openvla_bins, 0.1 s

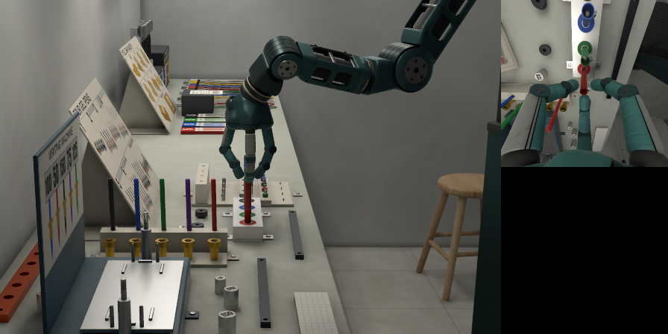R -3 12 1650, 0 97 25, 90 11 -43, 22, tips 0 -19 152, 17 10 152, -16 9 152. Base. Camera 564, 1 -97 -25

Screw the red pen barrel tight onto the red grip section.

128 128 128 128 93 120 36 128 130 128 127 128 128 129 128 128 128 128 128
